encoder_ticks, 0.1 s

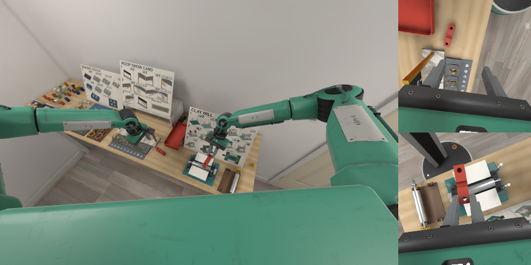R joints 80 33 -117 101 -71 54 -89, 440 -88 185, -39 31 -87, 60 80 1, 19. L joints 88 49 -121 105 -100 58 -58, 528 278 196, 0 -1 -100, -89 45 0, 68. Torso joints 910. Base. Camera 129 -4 840, 58 -4 -82, -6 -100 0
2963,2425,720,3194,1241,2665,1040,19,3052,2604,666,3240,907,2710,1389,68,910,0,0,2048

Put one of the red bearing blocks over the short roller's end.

2961,2448,700,3199,1232,2710,928,0,3052,2604,666,3240,907,2709,1389,68,910,0,0,2048
